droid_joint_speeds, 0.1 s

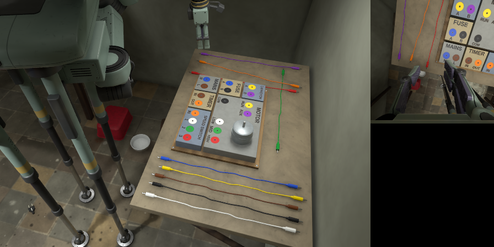R joints -99 106 62 114 66 101 -15, 558 238 199, 13 1 -99, -13 -99 -3, 55. Torso joints 604. Base. Camera 405 -749 845, 5 65 -76, 100 -8 0

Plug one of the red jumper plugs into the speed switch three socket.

[0.14, -0.09, 0.62, -0.03, 0.23, 0.08, 0.67, 0.83, -0.024, 0.000, 0.000, 0.00]
